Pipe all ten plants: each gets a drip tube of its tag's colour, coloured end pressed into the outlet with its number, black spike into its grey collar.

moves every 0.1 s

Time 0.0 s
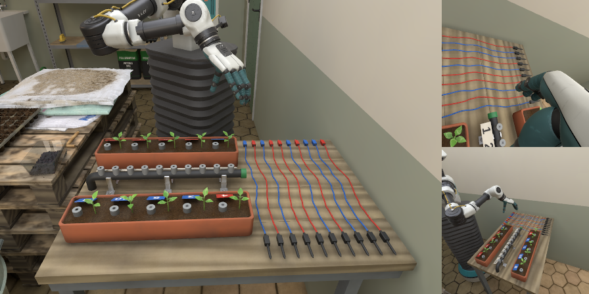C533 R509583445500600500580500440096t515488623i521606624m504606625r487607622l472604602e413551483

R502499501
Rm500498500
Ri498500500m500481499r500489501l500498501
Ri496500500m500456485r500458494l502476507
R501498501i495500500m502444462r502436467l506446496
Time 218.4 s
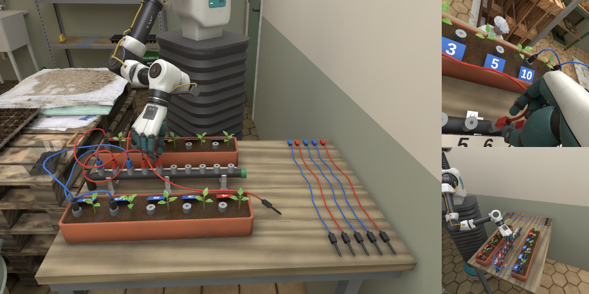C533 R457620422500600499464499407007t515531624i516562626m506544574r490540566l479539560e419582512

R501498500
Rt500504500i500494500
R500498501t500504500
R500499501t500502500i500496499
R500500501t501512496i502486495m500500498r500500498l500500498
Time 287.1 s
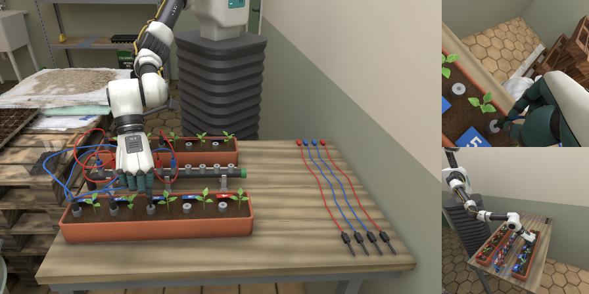C533 R459618380500600500529500404000t515538624i516556625m506543574r490540566l479539559e449564484

R500509502t501518493i503482493m500500497r500500497l500500498
R500513503t502522491i504479491l501500497
R500517504t502519492i504482492m500500497r500500497l501500497
R500515503t501516493i503484493m500500497r500500497
R500513504t501514494i503486494m500500497r500500497l500500498
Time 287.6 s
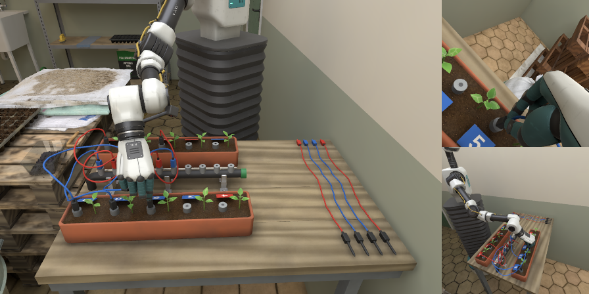C533 R459622380500600499529499404000t516541623i517552624m506543570r490540562l479539556e451565483

R500509504t501512495i502488495m500500497r500500497l500500498
R500509505t500511496i501489496m500500497r500500497l500500498
Ri501490496m500500497l500501498
Rm500500497r500501498l500501498
Rt501510497i502491497m500500497
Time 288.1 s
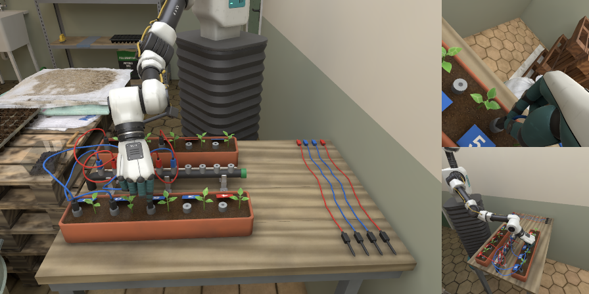C533 R459622380500600498529498404000t516541623i517552624m507543565r491540558l479540553e452564483

Rt500509497m500501498l500501499
Rr499501499l500501499
Rt500507497i501493497
R500508504t499501499i499500499m500500504r500499502l500500501
R500506504t498493501i498508501r500499506l501498506
R500502503t499490501i498511501m500499506r500499505l500498505
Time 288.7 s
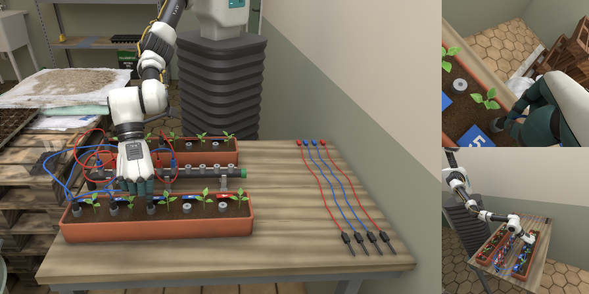C533 R459622380500600499529499404000t516540623i517553624m507544566r490540559l478540553e452564483

R500496502500500500500t499488502i498512502m500500504l500499503
R501488501499500500500t500489501i499511501r500500502l500500502
R502477502t500496500i499504500m500500503r500500502
R504469504500498500500t500500499i499500500r500500502
R509467509502496500500t500502500i500498500r500500502l500500502
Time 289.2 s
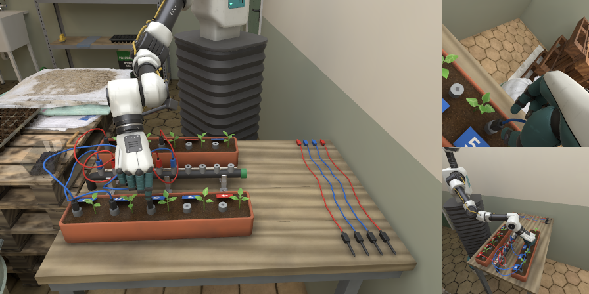C533 R459615380500600499530499405011t515528624i515566625m507544572r490540564l478539558e447564484

R516470514504494499500m499500502r500500502
R524479519507492499500
R532487524508490498500m500500502
R538493529509489498500m500500501
R541497532509488497500l501500500
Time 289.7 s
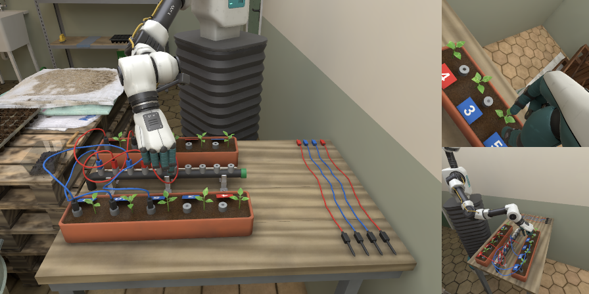C533 R472606391502599510544508411009t515530624i515564626m506543574r490540566l478539559e444563486

R542497533508487497500
R542498533508487497500
R542498533508487497500
R542498533507487496500
R542498533506487496500
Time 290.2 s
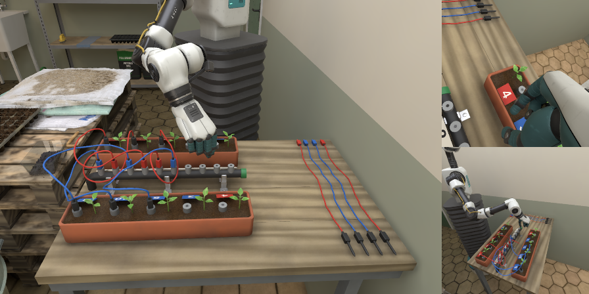C533 R494606408503597524564517425009t515530624i515564626m506543574r490540566l479539559e449569488

R542499534506487495500
R542499534506487495500
R542499534506487495500
R543500533506487495500
R542501533506487494500
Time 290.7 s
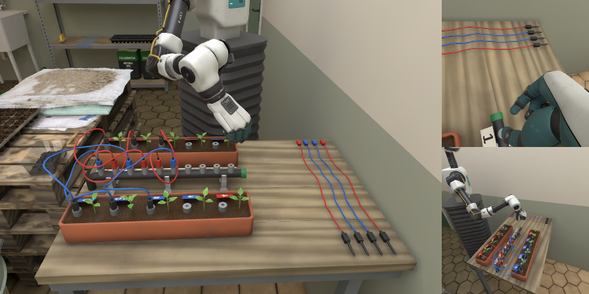C533 R515606425504594535581518444009t515530624i515564626m506543574r490540566l479539559e459576491

R542502533506488494500
R541505533506488494500
R541510533505488494500
R540515532505489494500
R538519531505490495500
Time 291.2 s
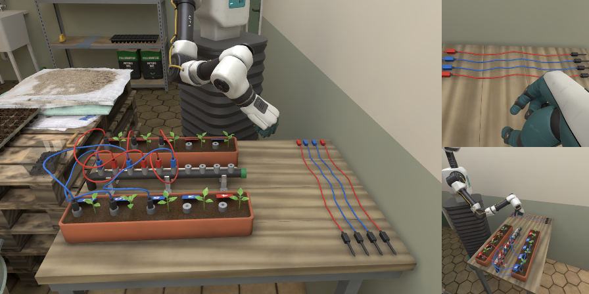C533 R536611442505589545592513464009t515530624i515564626m506543574r490540566l479539559e474583496

R538522530505490495500
R537524530505490495500
R537524530505491495500
R537524530504491496500
R537524530503492496500
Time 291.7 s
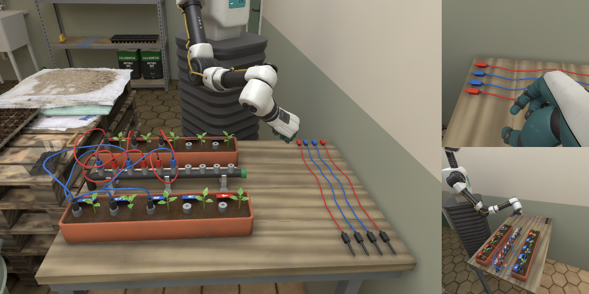C533 R555623458504584554598508481009t515530624i515564626m506543574r490540566l479539559e491586504

R537524530502492496500
R536524531502492496500
R534522529501492496500
R531520526501493497500
R525516521500495498500
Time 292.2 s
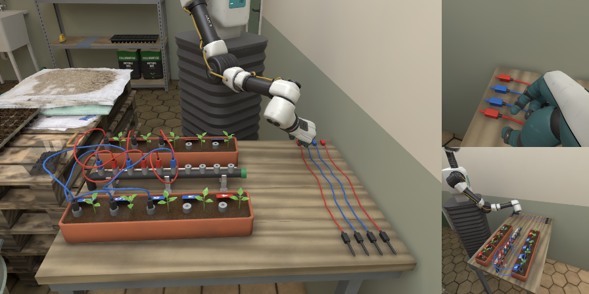C533 R573636473501582557600502496009t515530624i515564626m506543574r490540566l479539559e506585510

R517510515499496498500
R510505510
hold
R501499501
hold
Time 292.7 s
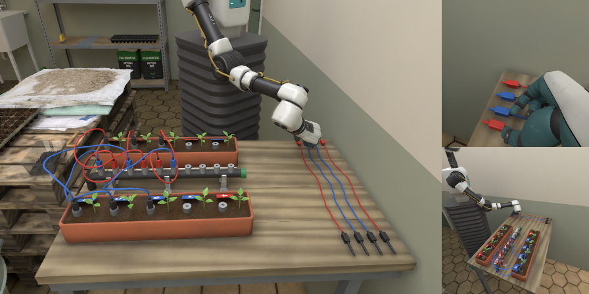C533 R578640477500582557600500499009t515530624i515564626m506543574r490540566l479539559e510583511

hold
hold
R500501504500499500500
R500504506
R500508509501499500500
R499510511501499500500
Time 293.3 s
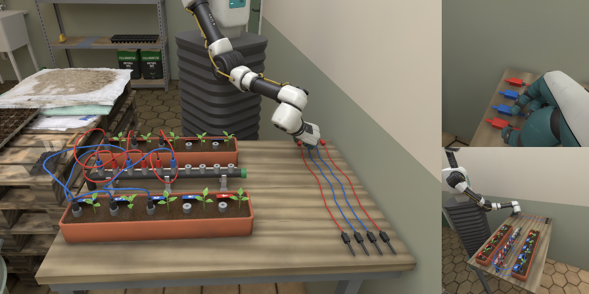C533 R578642479500582558600500501009t515530624i515564626m506543574r490540566l479539559e511583512

R499511511
R500509509500499500500
R500506507
R500504505
hold
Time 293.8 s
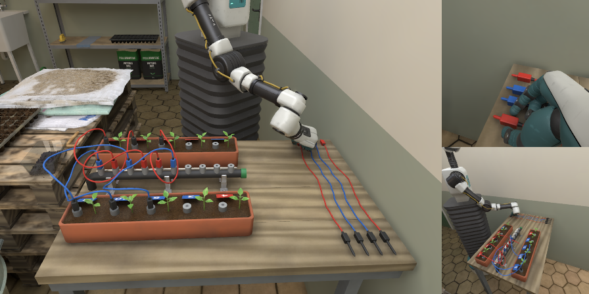C533 R578646482499582558600500502009t515530624i515563625m506543574r490540566l479539559e511584513

hold
Rt499505500i500495500
hold
Rt499505500i500495500
Rt499506500i500495500
Rt499502499i500499499
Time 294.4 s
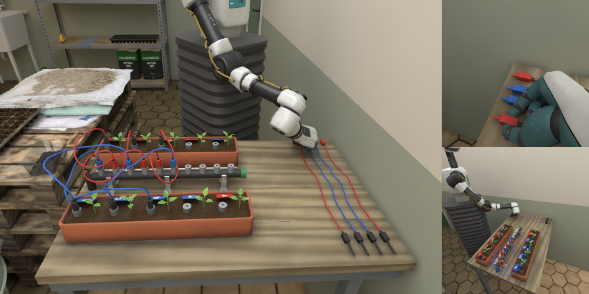C533 R578646482499582558600500502003t516533625i516559626m506543574r490540566l479539559e511584513

Rt500514495i502487495m500500499r500501499l500500499
Rt502526489i505476489m500500497r500500497l500500497
Rt503534484i506469484
Rt502525489i505476489m500500497r500500497
Rt501517494i503484494m500500497r500500497l501501498
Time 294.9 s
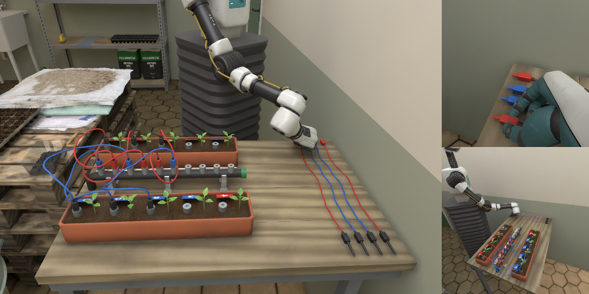C533 R578646482499582558600500502000t516535624i516557625m506544571r490540563l479539557e511584513

Rt500514495i502487495m500500497l501501498
R500498501m500500497r500500497l501501498
R500496501i502486494m500500497r500500497l500500498
R500491501
R500484501499500501500t501514495m500500497r500501497l500500498
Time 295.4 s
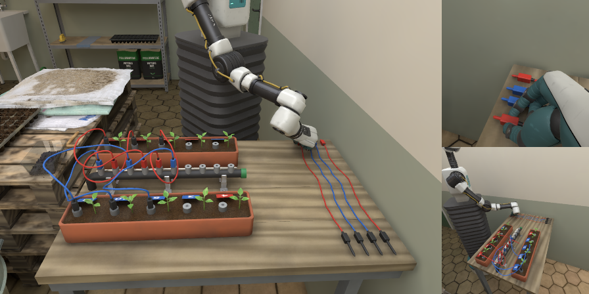C533 R578645482499582558600500502001t515535624i516558625m506544567r490540559l479540553e510585514

R499473500499501502500
R498464499499503503500m500500497l500501498
R495457496497506505500t502516495i503484494m500501498r499501499
R492452494496508507500t502519493i503481492m500501498
R487449491495510507500t503523491i504478490r500502499
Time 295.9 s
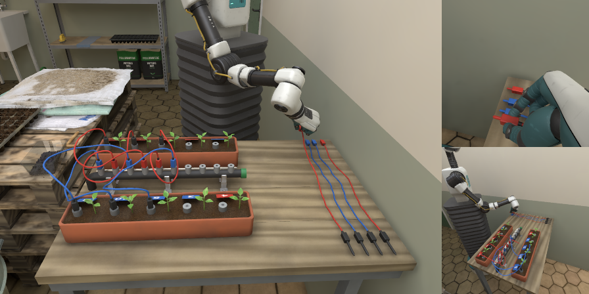C533 R576627480498584554600507494001t515535624i516558625m506545563r490541556l478541551e509588519

R485449489494511506500t503526489i505475488l500501500
R483449489492513504500t504528487i506472486
R483447490491515502500t504531485i506469484
R482446491490516499500
R482446492489516497500
